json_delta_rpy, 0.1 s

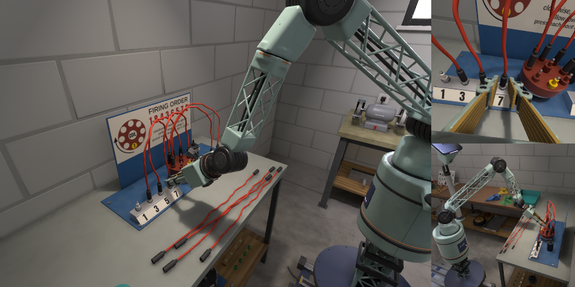R 823 521 84, 79 -1 -61, -1 -100 0, 27. Base. Camera 249 1042 661, 51 -73 -47, -81 -58 2

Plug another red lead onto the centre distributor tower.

{"arm": {"position": {"x": -7.1, "y": -0.2, "z": 6.1}}}
